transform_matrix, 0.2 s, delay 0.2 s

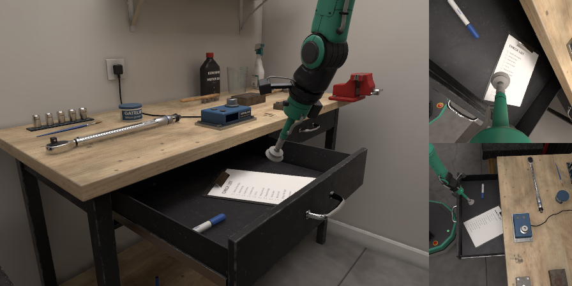R 269 -436 158, 20 -43 -88, 12 -88 46, 40. Camera 444 283 412, -4 -96 -29, -100 5 -1
matrix: 0.971 0.122 0.203 0.269 0.200 -0.882 -0.427 -0.436 0.127 0.455 -0.881 0.158; gripper: 0.040

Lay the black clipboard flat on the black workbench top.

matrix: 0.959 0.266 0.096 0.304 0.280 -0.944 -0.176 -0.450 0.044 0.196 -0.980 0.140
